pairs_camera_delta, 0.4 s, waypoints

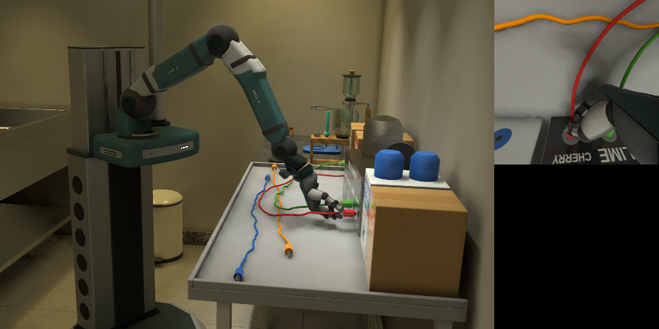R 255 133 1514, 76 39 -51, 0 79 61, 2, tips 15 34 124, 16 59 125, 6 43 74. Base. Camera 540, 2 -97 -24

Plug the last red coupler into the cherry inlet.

position x=+12 y=-2 z=-2 grip=-2 thumb thumb_x=+2 thumb_y=+18 thumb_z=-7 index index_x=+3 index_y=-20 index_z=-8 middle middle_x=+0 middle_y=+0 middle_z=-5 | base forward=+0 left=+0 turn_left=+0.0
